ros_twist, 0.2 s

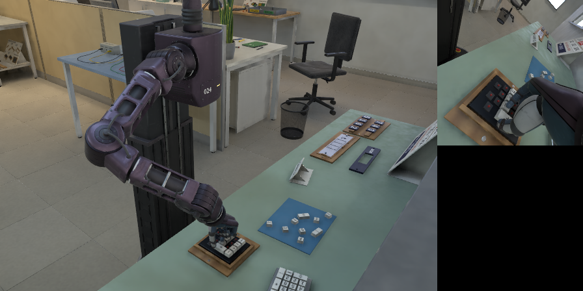R 336 -299 808, -1 -12 -99, 12 99 -12, 12, tips 13 21 105, 13 55 104, 5 36 62, -9 34 55, -18 33 50. Base. Camera 735 -940 1502, -47 75 -47, 85 53 1

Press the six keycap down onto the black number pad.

twist: {linear: {x: -0.001, y: 0.001, z: 0.007}, angular: {x: 0.00, y: 0.00, z: 0.00}}
gripper: {position: 0.014}
thumb: {thumb_x: 0.000, thumb_y: 0.000, thumb_z: 0.000}
index: {index_x: -0.004, index_y: 0.007, index_z: 0.000}
middle: {middle_x: 0.000, middle_y: 0.000, middle_z: 0.000}
ring: {ring_x: 0.000, ring_y: 0.000, ring_z: 0.000}
little: {little_x: 0.000, little_y: 0.000, little_z: 0.000}
cmd_vel: {linear: {x: 0.000, y: 0.000}, angular: {z: 0.00}}
